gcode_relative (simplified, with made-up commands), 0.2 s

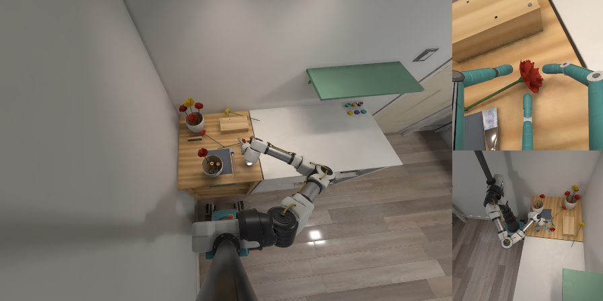R 590 -180 841, 68 1 -74, -55 -66 -51, 54, tips 0 -33 199, 29 16 199, -29 17 200. Base. Camera 70 -13 1853, 42 -3 -91, -8 -100 0

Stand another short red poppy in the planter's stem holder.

G91 G1 X0.0 Y0.0 Z0.0 A0.0 B0.0 C0.0 S54.0
